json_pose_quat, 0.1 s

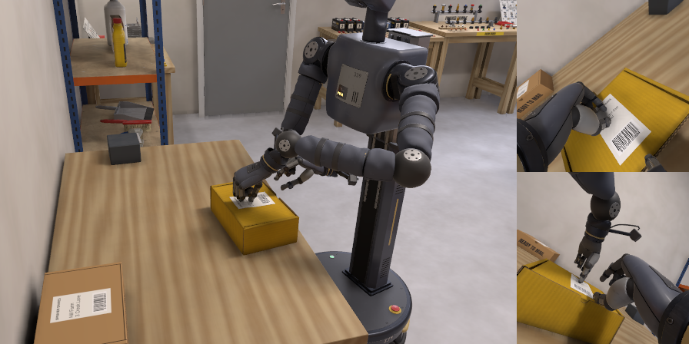R 431 92 126, 82 -17 -55, 54 -11 84, 14, tips 15 27 125, 15 67 126, 6 43 74, -10 40 66, -21 39 59. L 549 88 99, -7 -16 -98, -89 45 -1, 3, tips 15 -34 124, 16 -61 125, 6 -44 74, -10 -40 66, -22 -39 59. Base. Camera 1164 1114 778, -48 -76 -45, -85 52 4
{"right": {"position": [0.431, 0.092, 0.126], "rotation": [0.369, 0.680, 0.557, 0.301], "gripper": 0.014, "thumb": [0.015, 0.027, 0.125], "index": [0.015, 0.067, 0.126], "middle": [0.006, 0.043, 0.074], "ring": [-0.010, 0.040, 0.066], "little": [-0.021, 0.039, 0.059]}, "left": {"position": [0.549, 0.088, 0.099], "rotation": [0.073, 0.523, -0.848, 0.049], "gripper": 0.003, "thumb": [0.015, -0.034, 0.124], "index": [0.016, -0.061, 0.125], "middle": [0.006, -0.044, 0.074], "ring": [-0.010, -0.040, 0.066], "little": [-0.022, -0.039, 0.059]}, "base": [0.000, 0.000, 0.000]}

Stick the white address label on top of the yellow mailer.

{"right": {"position": [0.430, 0.059, 0.135], "rotation": [0.363, 0.681, 0.560, 0.302], "gripper": 0.018, "thumb": [0.015, 0.023, 0.125], "index": [0.015, 0.071, 0.126], "little": [-0.022, 0.039, 0.060]}, "left": {"position": [0.548, 0.089, 0.087], "rotation": [0.074, 0.527, -0.846, 0.043], "gripper": 0.011, "thumb": [0.017, -0.031, 0.124], "index": [0.014, -0.070, 0.127], "middle": [0.006, -0.043, 0.074], "ring": [-0.010, -0.040, 0.065], "little": [-0.021, -0.039, 0.059]}}
